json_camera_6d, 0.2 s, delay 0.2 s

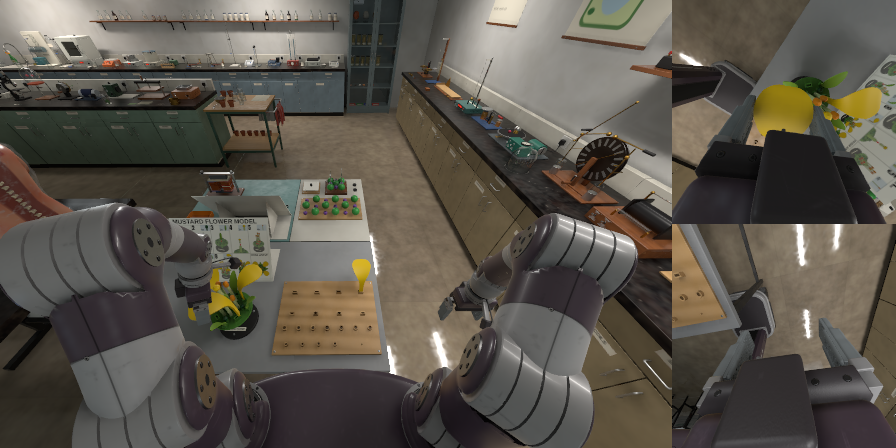R 374 274 680, 0 71 70, 100 0 0, 94. L -363 222 609, -24 77 59, -44 -63 64, 77. Base. Camera 902, 0 -71 -70
{"right": {"position": [0.374, 0.274, 0.680], "rotation": [-0.002, -0.700, 0.715, 1.000, -0.001, 0.003], "gripper": 0.094}, "left": {"position": [-0.363, 0.222, 0.609], "rotation": [-0.863, 0.107, -0.494, -0.444, -0.628, 0.639], "gripper": 0.077}, "base": [0.000, 0.000, 0.000]}

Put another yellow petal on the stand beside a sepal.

{"right": {"position": [0.373, 0.274, 0.680], "rotation": [-0.002, -0.700, 0.714, 1.000, -0.002, 0.001], "gripper": 0.094}, "left": {"position": [-0.452, 0.261, 0.635], "rotation": [-0.690, 0.259, -0.676, -0.694, -0.501, 0.517], "gripper": 0.067}, "base": [0.000, 0.000, 0.000]}
